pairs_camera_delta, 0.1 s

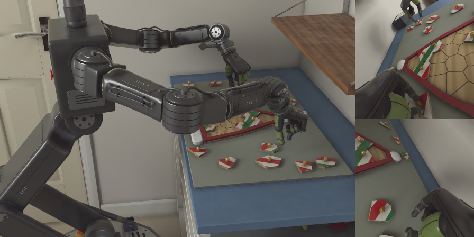R 325 60 1395, 4 89 44, 72 -33 61, 11, tips 15 28 124, 15 65 125, 6 44 74, -10 41 66, -21 40 59. L 218 -110 1748, 4 90 44, -62 -32 72, 1, tips 15 -36 124, 16 -58 125, 7 -45 63, -10 -42 56, -22 -42 51. Base. Camera 757, -4 -90 -44

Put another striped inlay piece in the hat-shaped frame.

R: position x=+29 y=+19 z=-40 rotation rx=-0.2 ry=-0.1 rz=-0.2 grip=-1 thumb thumb_x=+0 thumb_y=+0 thumb_z=+0 index index_x=+0 index_y=-1 index_z=+0 middle middle_x=+0 middle_y=+0 middle_z=+0 ring ring_x=+0 ring_y=+0 ring_z=+0 little little_x=+0 little_y=+0 little_z=+0 | L: position x=-12 y=+21 z=-42 rotation rx=+0.8 ry=+12.9 rz=+6.4 grip=-1 thumb thumb_x=+1 thumb_y=-13 thumb_z=-5 index index_x=+2 index_y=+13 index_z=-5 middle middle_x=+0 middle_y=+0 middle_z=+0 ring ring_x=-1 ring_y=-2 ring_z=-1 little little_x=+0 little_y=+0 little_z=+0 | base forward=+0 left=+0 turn_left=+0.0
